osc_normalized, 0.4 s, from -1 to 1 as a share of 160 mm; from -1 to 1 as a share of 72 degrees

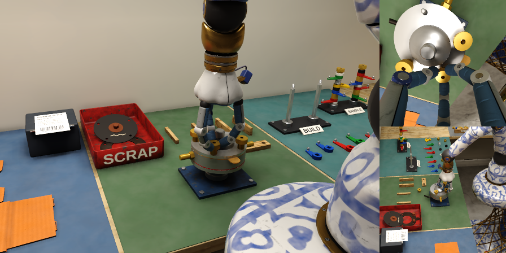R 404 -8 119, 1 0 -100, -96 27 0, 18, tips 0 -16 146, 16 4 145, -14 12 146. Base. Camera -65 379 429, 75 -52 -42, -56 -83 3

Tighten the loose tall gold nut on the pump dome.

[0.004, -0.001, 0.183, 0.000, 0.000, 0.000, 0.89, 0.000, -0.107, 0.060, 0.161, 0.006, 0.085, -0.094, 0.142, 0.084, 0.000, 0.000, 0.000]
